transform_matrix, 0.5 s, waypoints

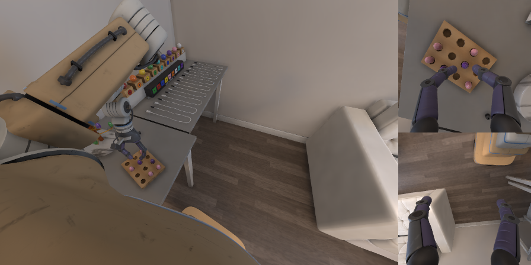R 340 -376 302, 0 0 -100, 0 100 0, 126, tips 0 -74 146, 0 74 147. L 186 431 73, -23 -13 -97, -48 88 0, 29, tips 0 23 146, 0 -23 146. Base. Head 32 50. Camera 88 41 587, 54 34 -77, 53 -85 0
right matrix: -1.000 0.000 -0.002 0.340 0.000 1.000 0.001 -0.376 0.002 0.001 -1.000 0.302; gripper: 0.126; thumb: 0.000 -0.074 0.146; index: 0.000 0.074 0.147
left matrix: -0.846 -0.482 -0.225 0.186 -0.466 0.876 -0.126 0.431 0.258 -0.002 -0.966 0.073; gripper: 0.029; thumb: 0.000 0.023 0.146; index: 0.000 -0.023 0.146
base: 0.000 0.000 0.000
head: 0.559 0.873

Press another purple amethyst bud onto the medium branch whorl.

right matrix: -1.000 0.000 -0.002 0.340 0.000 1.000 0.000 -0.376 0.002 0.000 -1.000 0.302
left matrix: -0.847 -0.482 -0.225 0.186 -0.465 0.876 -0.126 0.433 0.258 -0.002 -0.966 0.070; index: 0.000 -0.022 0.146
head: 0.557 0.873
